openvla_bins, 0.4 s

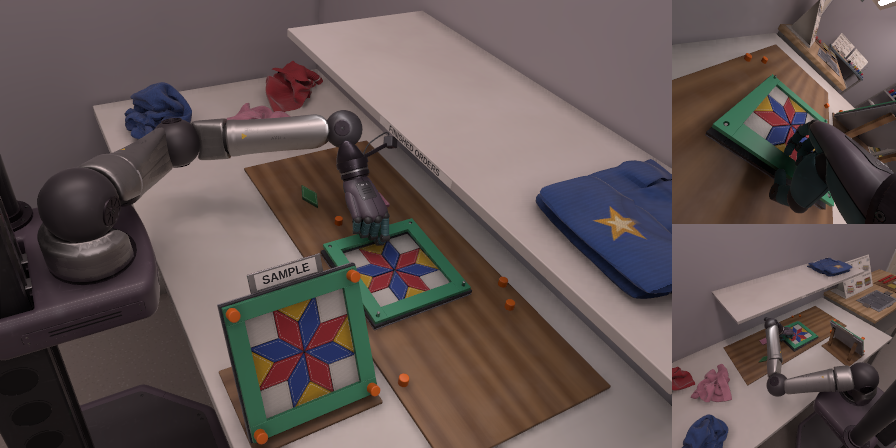R 73 31 1258, -5 79 61, 48 55 -68, 13, tips 18 27 107, 17 65 108, 6 45 62, -10 43 56, -22 41 51. Base. Camera 851, 7 -77 -64

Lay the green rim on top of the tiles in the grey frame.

128 129 128 130 124 124 0 128 128 128 128 128 128 128 128 128 128 128 128 128 128 128 128 128 128
